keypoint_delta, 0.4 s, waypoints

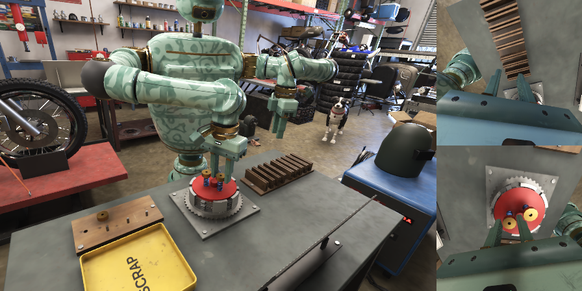R 29 326 495, 1 100 1, -83 0 56, 31. L 216 263 678, 0 100 1, 10 1 -99, 34. Base. Camera 1304, 3 43 90, 100 -6 0

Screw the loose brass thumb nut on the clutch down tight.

R501500499506498544493500457 L500500500 B500500500
